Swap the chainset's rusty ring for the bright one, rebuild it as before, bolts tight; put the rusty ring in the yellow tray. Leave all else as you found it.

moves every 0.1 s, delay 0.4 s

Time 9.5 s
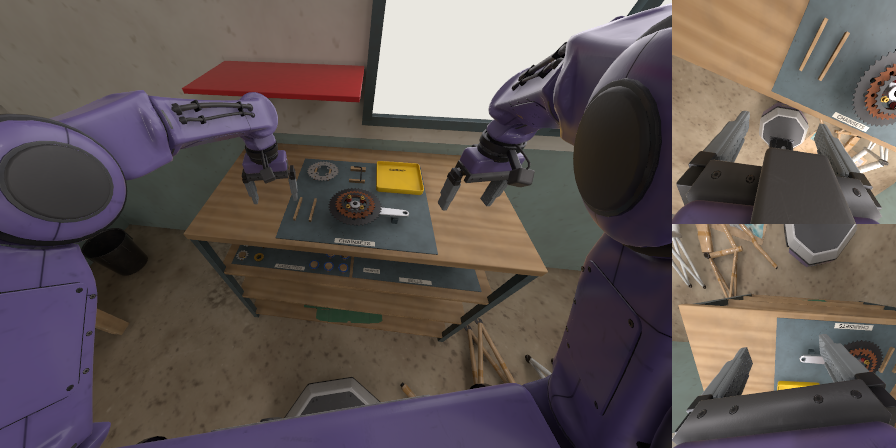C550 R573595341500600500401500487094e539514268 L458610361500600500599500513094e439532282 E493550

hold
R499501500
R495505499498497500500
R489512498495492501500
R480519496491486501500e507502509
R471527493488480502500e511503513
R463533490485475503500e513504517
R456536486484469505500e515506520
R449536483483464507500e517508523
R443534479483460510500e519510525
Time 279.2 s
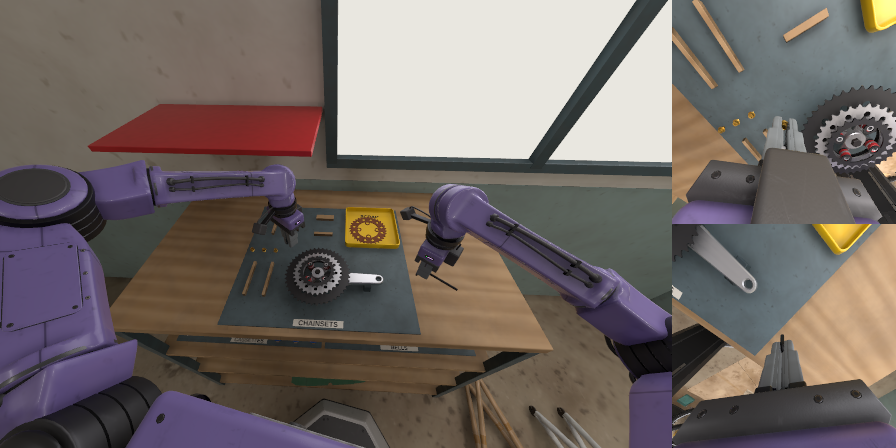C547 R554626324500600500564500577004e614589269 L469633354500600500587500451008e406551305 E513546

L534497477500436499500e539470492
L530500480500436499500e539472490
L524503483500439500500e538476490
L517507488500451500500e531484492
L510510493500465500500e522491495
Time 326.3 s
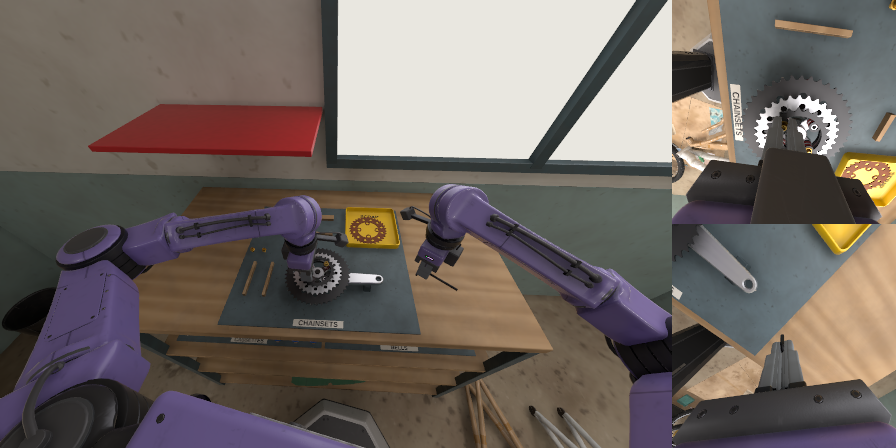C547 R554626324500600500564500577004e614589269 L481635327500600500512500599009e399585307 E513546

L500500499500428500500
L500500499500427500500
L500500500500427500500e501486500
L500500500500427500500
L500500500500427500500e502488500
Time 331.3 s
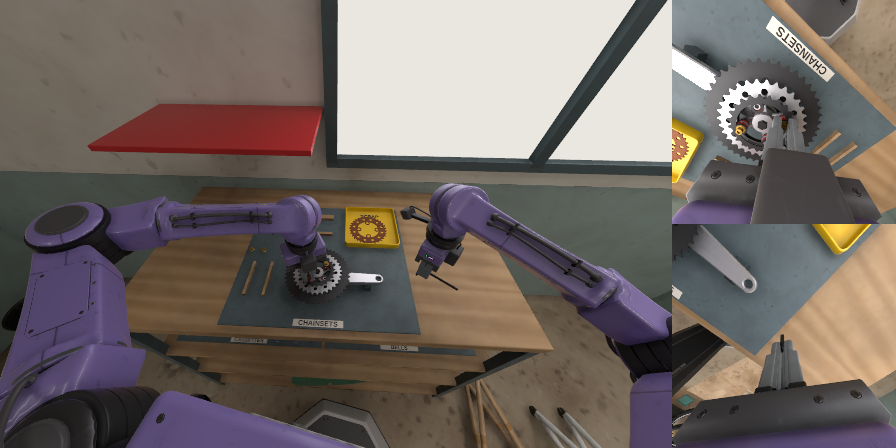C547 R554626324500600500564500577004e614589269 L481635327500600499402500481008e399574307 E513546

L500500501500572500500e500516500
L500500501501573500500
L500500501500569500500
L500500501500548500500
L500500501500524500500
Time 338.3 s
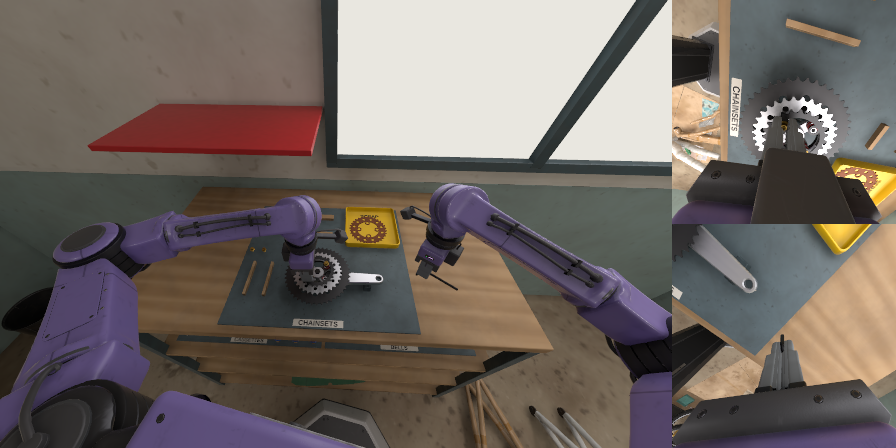C547 R554626324500600500564500577004e614589269 L481635327500600500509500600009e399584307 E513546

L500501501500450500507
L500501500500432500500e499488500
L500500499500428500500
L500499499500427500500e501486500
L500499500500427500500
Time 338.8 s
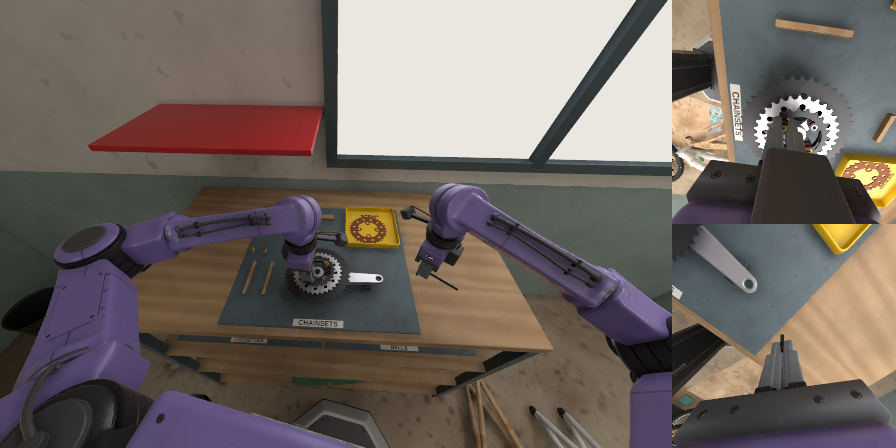C547 R554626324500600500564500577004e614589269 L481635327500600500497500600019e399583307 E513546

L500499500500427500500e501488500
L500500500500427500500
L500500500500427500500e502488500
L500500500500427500500
L500500500500428500500e503487500
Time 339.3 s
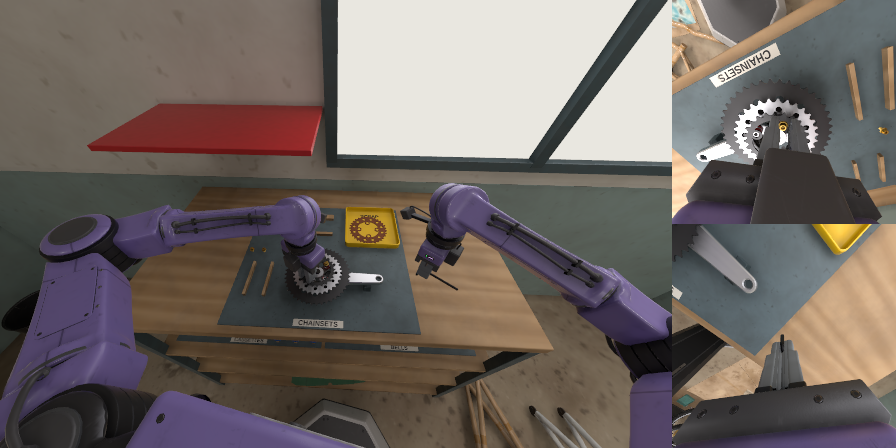C547 R554626324500600500564500577004e614589269 L480635327500600500409500542015e399576307 E513546

L500499500500428500500
L501500500499428500500e503486500
L500499500499427500500
L500500500500427500500e503486499
L500499500500427500500
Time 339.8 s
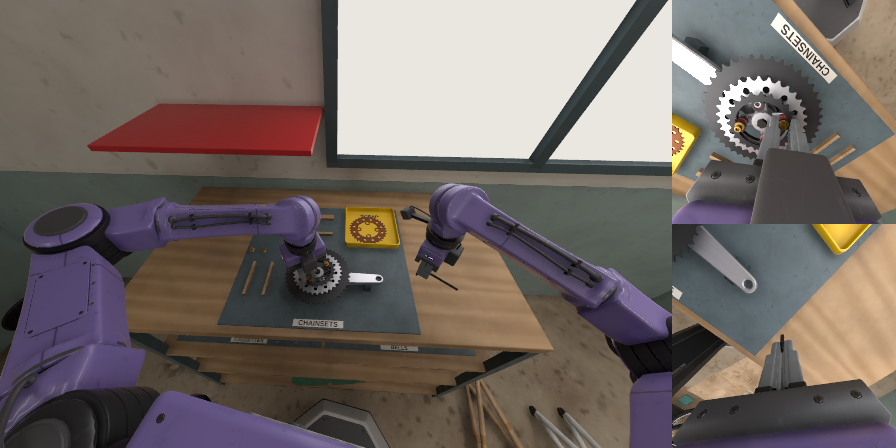C547 R554626324500600500564500577004e614589269 L480635327500600500423501436015e399571306 E513546

L500500499500427500500e505486499
L500499500500427500500
L500500500500428500500e504485498
L500500500500428500500
L500500500499427500500e506484498
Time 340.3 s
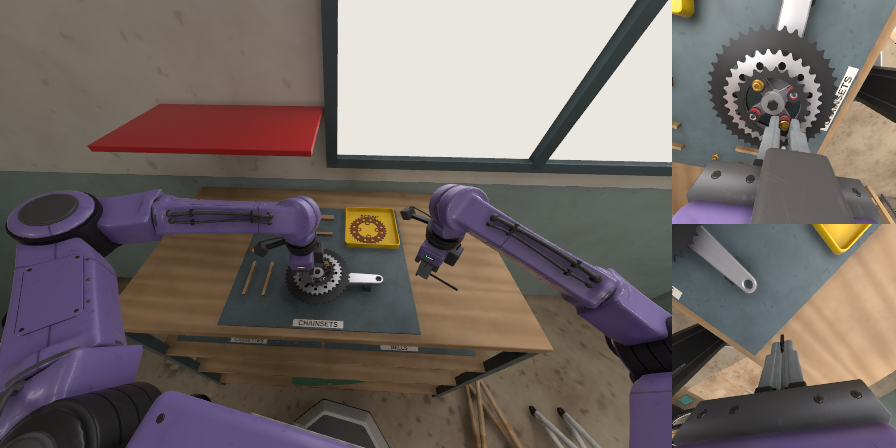C547 R554626324500600500564500577004e614589269 L481635327500600500525500403015e401564306 E513546

L500499500500427500500
L500499500500427500500e506481496
L500500499500428500500
L500500500500428500500e508482496
L500500500500432500500
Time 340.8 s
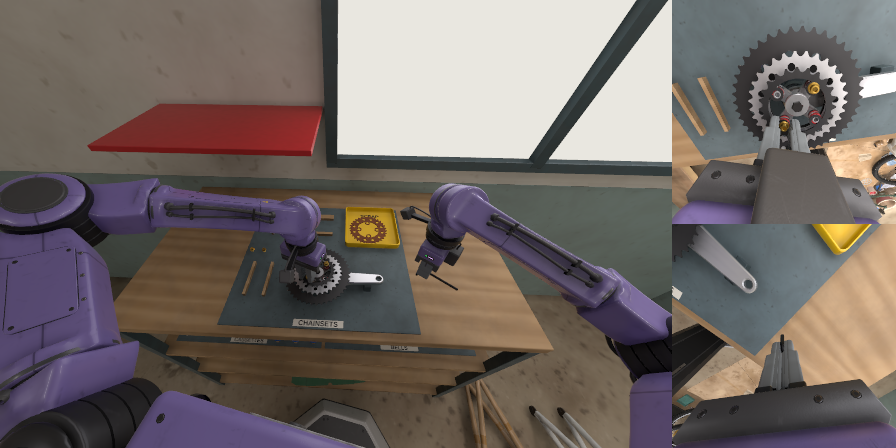C547 R554626324500600500564500577004e614589269 L481635327500600500595500469015e403557305 E513546

L500499500500452500500
L500499500500476500485
hold
L500500500500505500500
L500500500500526500500e494511503
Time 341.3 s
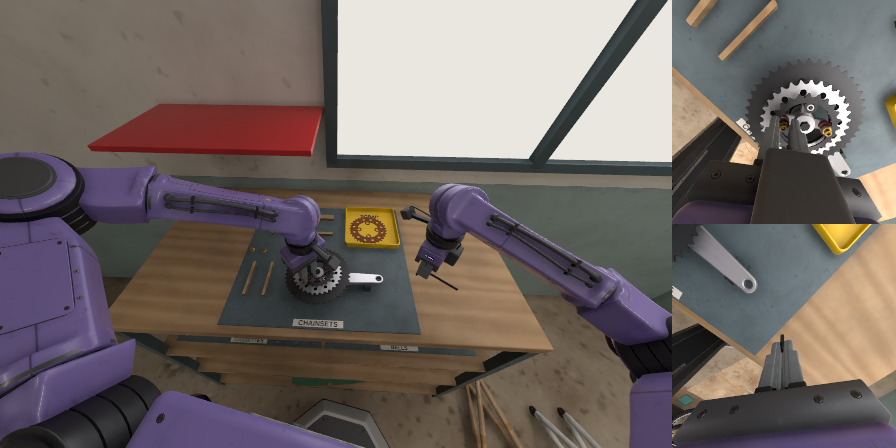C547 R554626324500600500564500577004e614589269 L481636327500600500563500578015e408547303 E513546

L500500500500549500500
L500500500500565499500e489522505
L500500500500571499500
L500501500500572500500e492523505
L500501500501572500500
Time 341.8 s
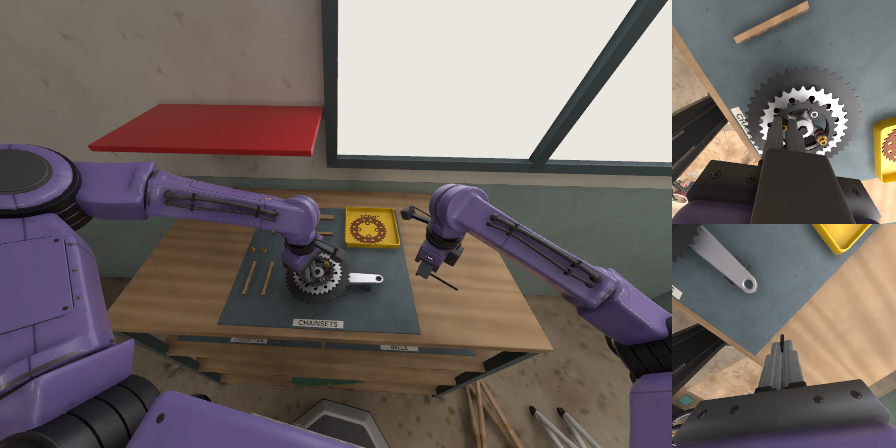C547 R554626324500600500564500577004e614589269 L481635327500600500561500579009e407547303 E513546

L500501500500573500500e494521504
L499501500500573500500
L499501500500573500500e495520503
L499501500500573500500
L499501500500573500500e495518502
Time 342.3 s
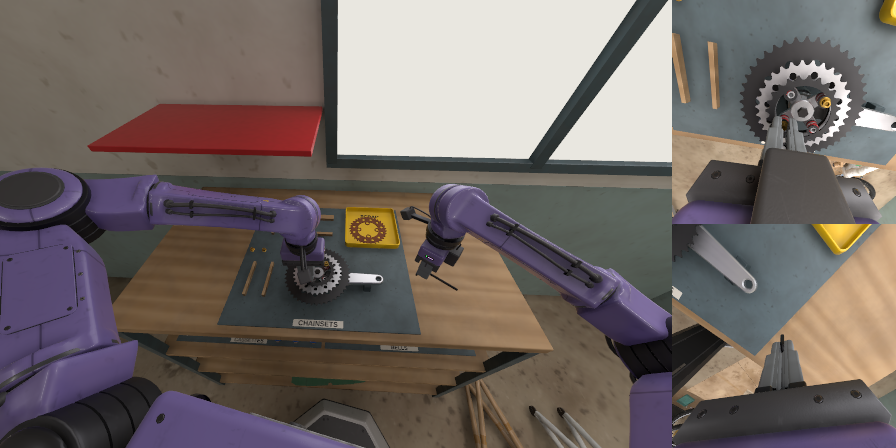C547 R554626324500600500564500577004e614589269 L481635327500600500597500476009e403558305 E513546

L499501501500573500500
L499501501501573500500e498517502
L500501501501573500500
L500501501501573500500e497516501
L500501500500573500500
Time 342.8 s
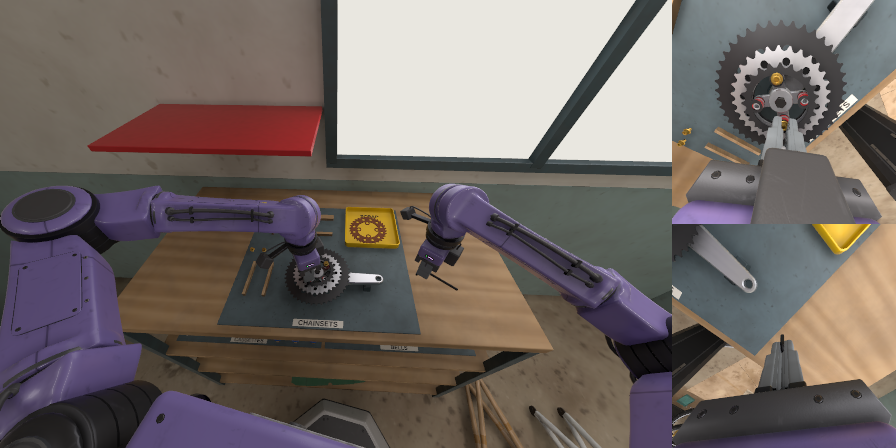C547 R554626324500600500564500577004e614589269 L481635327500600499520499402009e400566306 E513546

L500501500500574500500e498516501
L500501500500574500500
L500501499500573500500e500515501
L500501499500573500500
L500501499500573500500e499517501
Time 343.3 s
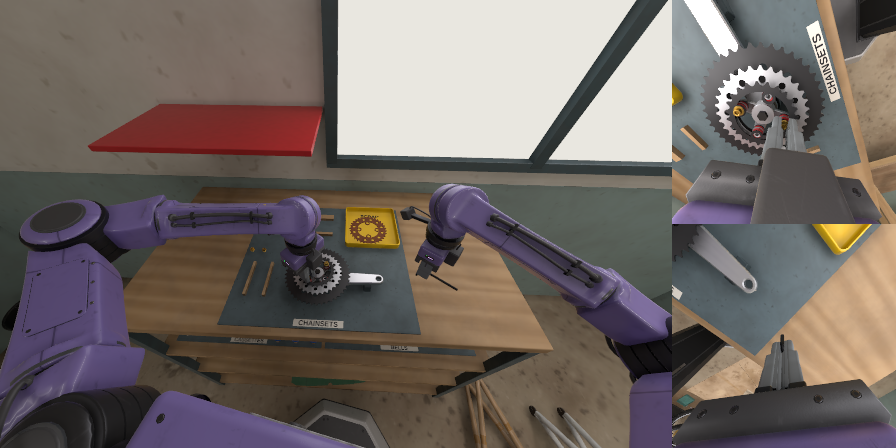C547 R554626324500600500564500577004e614589269 L481635327500600500428500431009e400571307 E513546

L499501500500574500500
L499501500500573499500
L499501500500573500500e498514499
L499501500500573500500
L499501501500569500500e501514500
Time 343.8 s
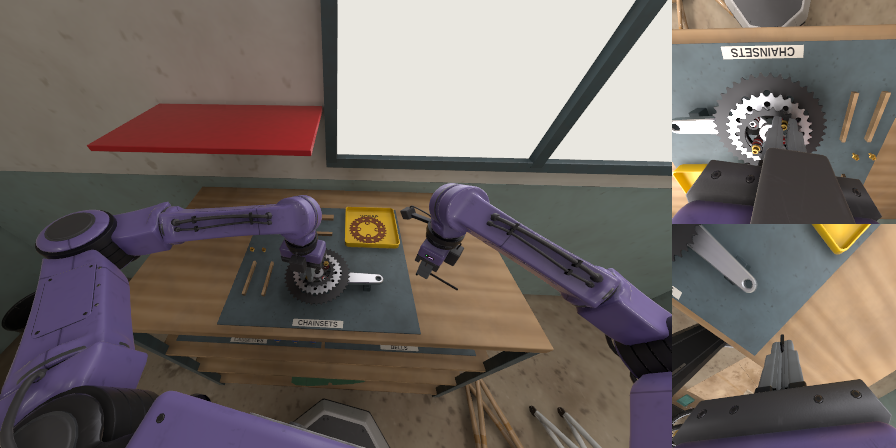C547 R554626324500600500564500577004e614589269 L481636327500600500411500546009e399579307 E513546

L500501501500548500500
L500501501500525500500
hold
hold
hold
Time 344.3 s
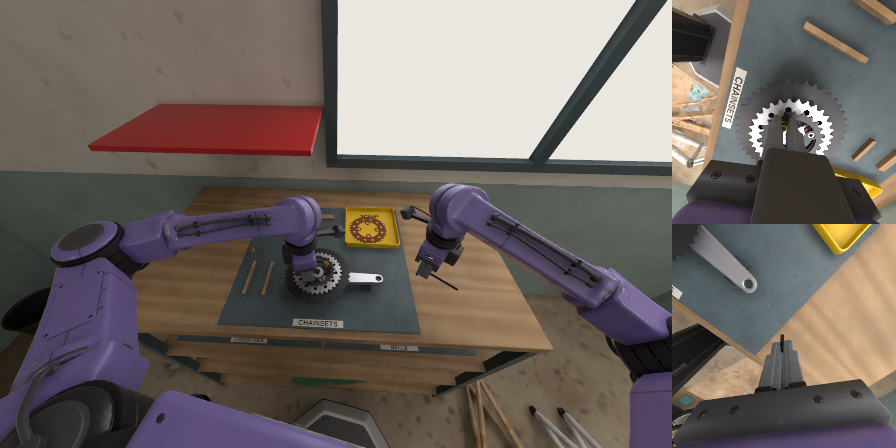C547 R554626324500600500564500577004e614589269 L481635327500600500499500600009e399584307 E513546

L500501501500499500510
L500501501500499500507
hold
hold
L500499500501499500500
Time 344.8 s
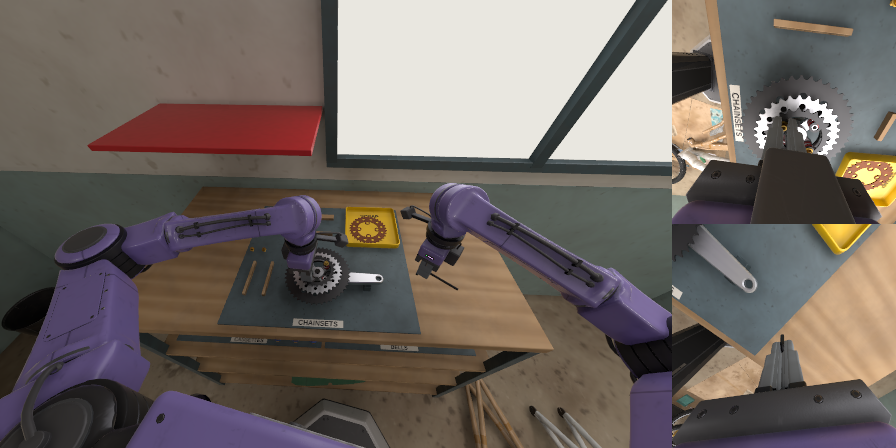C547 R554626324500600500564500577004e614589269 L481635327500600500513500599009e399584307 E513546

L500494500501495500500
L498490501500487500500
L493489505500468500500e495490497
L488491509500450500500e492489495
L482494515500437500500e489489493
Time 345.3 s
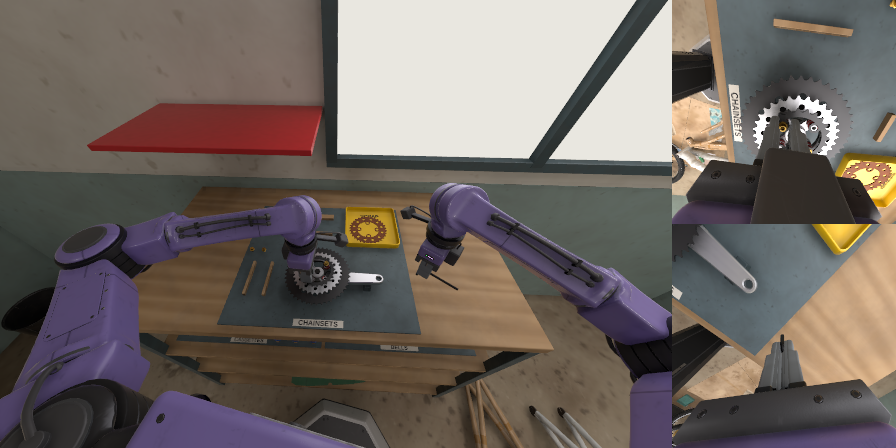C547 R554626324500600500564500577004e614589269 L481635327500600500510500599016e399584307 E513546

L479496518500433500505e487489490
L474499522500432500500e487489489
L472501524500432500500e487492489
L469504526500432500500e488494489
L468507527500432500500e488497489
